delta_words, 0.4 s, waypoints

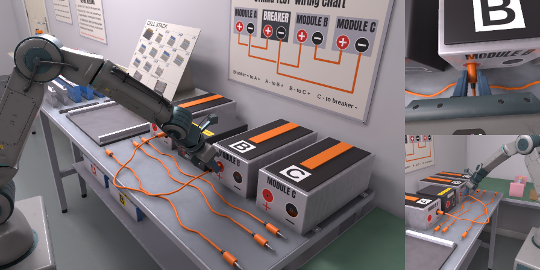R 34 534 887, 45 82 35, 63 -1 -78, 17. Camera 1451, 0 43 90, 100 0 0

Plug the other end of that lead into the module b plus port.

R left 1 tipaway 0 open 17
